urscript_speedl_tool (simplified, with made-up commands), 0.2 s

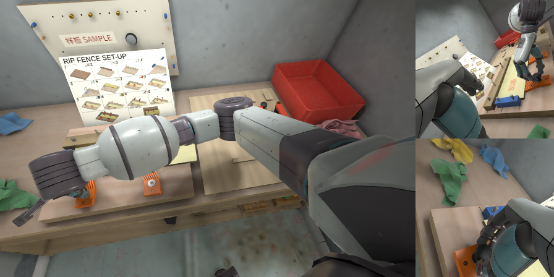R -409 567 210, 0 100 -2, -80 1 60, 22, tips 20 37 153, 34 80 155, 9 78 153. L -711 413 187, 26 94 23, -71 35 -62, 119, tips 21 14 152, 30 -130 154, 6 -130 154. Base. Head -27 54. Camera 655, 0 81 59, 100 0 0

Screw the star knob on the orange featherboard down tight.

right: speedl(in_tool([0.003, 0.003, 0.000, -0.02, 0.00, 2.05]), a=5)
right: rq_move(239)
right: set_thumb([-0.022, -0.078, 0.026])
right: set_index([0.007, 0.053, 0.016])
right: set_middle([0.004, 0.033, 0.010])
left: speedl(in_tool([0.000, 0.000, 0.000, 0.00, 0.00, 0.00]), a=5)
left: rq_move(0)
left: set_thumb([0.000, 0.000, 0.000])
left: set_index([0.000, 0.000, 0.000])
left: set_middle([0.000, 0.000, 0.000])
set_base([0.000, 0.000, 0.00])
set_head([0.00, 0.00])
